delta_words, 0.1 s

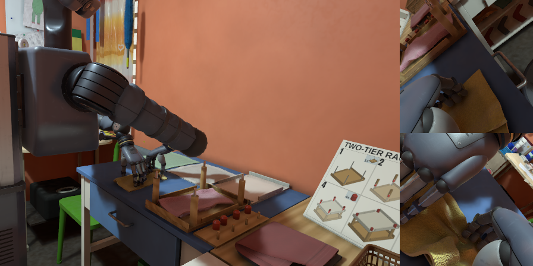R -170 411 1209, -2 100 1, -94 -3 33, 48, tips 15 16 124, 21 77 125, 4 80 125, -12 73 121, -27 74 109. L -254 415 1113, -2 100 2, -72 -3 70, 81, tips 15 1 124, 21 -97 125, 4 -93 125, -12 -94 122, -27 -93 108. Base. Camera 432, 1 18 98, 100 -7 0

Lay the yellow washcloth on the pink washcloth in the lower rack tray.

R right 1 down 1 tipaway 0 close 2t500502500i500499500m500500500r500500500l500500500 L right 3 down 3 near 2 tipaway 0 open 8t500502500i500495499m500489500r500497500l499496498
